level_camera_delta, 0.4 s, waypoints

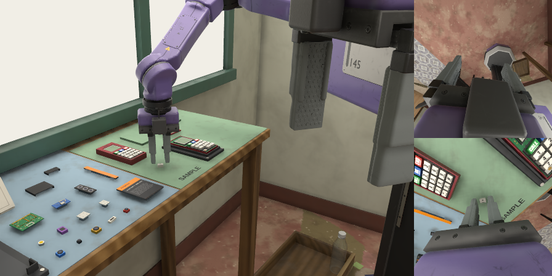R -115 405 876, 0 100 1, 99 0 17, 23. L 103 107 270, 0 100 0, -29 0 96, 94. Base. Camera 432, 0 37 93, 100 -1 0

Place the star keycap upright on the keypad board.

R500510500500500500500 L500500500 B500500500
